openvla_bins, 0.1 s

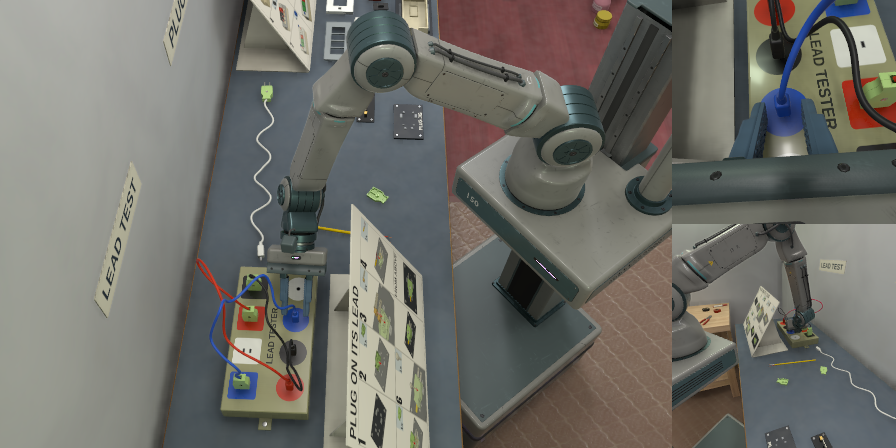R -79 165 1293, -5 99 16, -100 -6 5, 31. Base. Camera 1238, -1 -54 -84

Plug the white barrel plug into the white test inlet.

128 126 128 128 128 128 72 128 128 128
